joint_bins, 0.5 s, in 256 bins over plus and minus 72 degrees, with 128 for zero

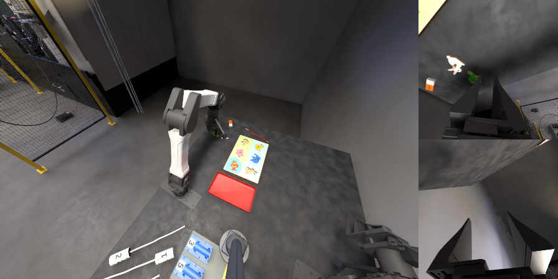R joints -50 -83 173 15 32 4, 267 -322 964, 98 14 -14, -10 96 28, 75. L joints -6 16 99 58 98 45, 402 328 911, 12 16 -98, -78 63 1, 26. Camera -93 43 1495, 57 36 -73, 54 -84 0

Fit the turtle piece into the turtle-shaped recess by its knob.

128 128 128 128 128 128 255 125 144 114 126 126 120 90
